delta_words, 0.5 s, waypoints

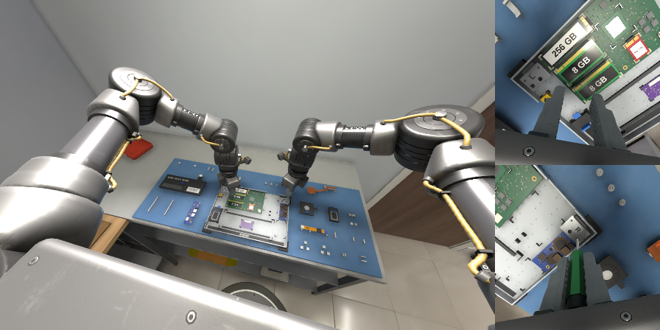R 176 577 377, 0 100 0, 68 0 74, 16. L -68 595 394, 0 100 0, 37 0 -93, 30. Base. Head 14 48. Camera 695, 0 74 67, 100 0 0

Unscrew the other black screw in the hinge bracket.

R down 2 ccw 13 close 16 L right 0 B500500500 E499500
